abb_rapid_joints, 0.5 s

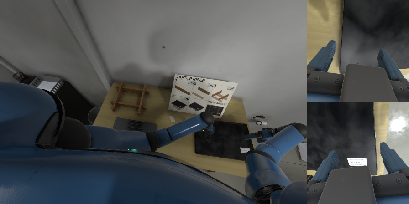R joints 47 35 56 9 -103 -55, 452 -562 830, -4 26 -97, 15 -95 -26, 94. L joints -51 25 72 7 -84 61, 403 -236 829, 4 -25 -97, 15 -96 25, 94. Torso joints 693. Base. Camera 95 19 1603, 49 15 -86, 29 -96 0
T_ROB_R: MoveAbsJ [46.7,34.6,56.0,8.7,-102.8,-54.6], vmax, fine, tool0;
T_ROB_R: g_MoveTo 94.0;
T_ROB_L: MoveAbsJ [-51.5,24.6,72.3,7.2,-84.1,60.6], vmax, fine, tool0;
T_ROB_L: g_MoveTo 94.0;
Set_torso [693.4];
Set_base [0.0,0.0,0.0];

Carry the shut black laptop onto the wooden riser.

T_ROB_R: MoveAbsJ [46.7,34.8,55.5,8.7,-102.4,-54.7], vmax, fine, tool0;
T_ROB_L: MoveAbsJ [-51.7,24.9,71.9,7.3,-83.7,60.6], vmax, fine, tool0;
Set_base [0.0,-0.1,0.0];
